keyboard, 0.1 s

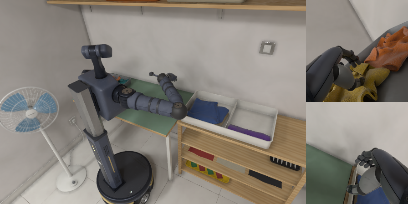R 50 787 1271, 2 92 39, 53 -34 78, 65, tips 15 7 125, 21 87 126, 4 87 126, -13 87 122, -28 89 109. L -723 1069 1708, -12 77 63, 30 63 -72, 34, tips 15 -22 125, 24 -71 125, 6 -71 125, -10 -40 66, -21 -39 59. Base. Camera 1880, -6 60 80, 100 9 0

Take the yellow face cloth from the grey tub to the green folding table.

L> f2 w1
